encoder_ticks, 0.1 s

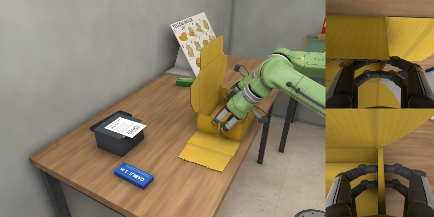R joints -16 -27 53 67 147 63 -86, 568 -117 29, 68 -5 -74, -1 -100 5, 6, tips 19 -9 125, 18 12 126, -18 11 125, -18 -11 124. L joints -16 -7 10 106 144 89 79, 534 107 48, 58 0 -81, 1 100 0, 0, tips 18 8 130, 18 -6 130, -18 -5 128, -18 5 128. Torso joints 692. Base. Camera 322 805 512, 46 -75 -48, -87 -50 -5
1867,1735,2652,2815,3715,2761,1067,6,19,-9,125,18,12,126,-18,11,125,-18,-11,124,1865,1964,2165,3255,3690,3061,2948,0,18,8,130,18,-6,130,-18,-5,128,-18,5,128,692,0,0,2048

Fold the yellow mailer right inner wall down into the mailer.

1869,1750,2630,2795,3721,2735,1078,0,19,-6,124,18,3,121,-18,1,121,-18,-4,122,1866,1970,2159,3242,3694,3055,2954,0,18,0,124,18,7,122,-18,7,122,-18,-7,122,691,0,0,2048
